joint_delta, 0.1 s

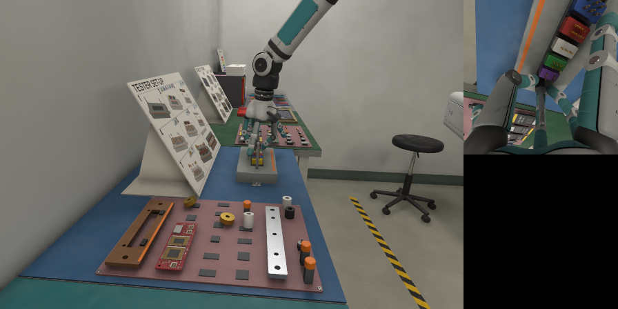R joints 15 46 93 -2 36 -2, 638 -158 46, 8 -4 -100, 98 -20 9, 24, tips 0 -19 146, 110 -36 132, 11 17 148, -12 17 149, -112 -37 129. Torso joints 694. Camera 358 720 322, 37 -87 -32, -92 -40 2

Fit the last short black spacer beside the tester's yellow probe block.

R500500500500500500506t500496501i502499497m502502500r499502500l500500500
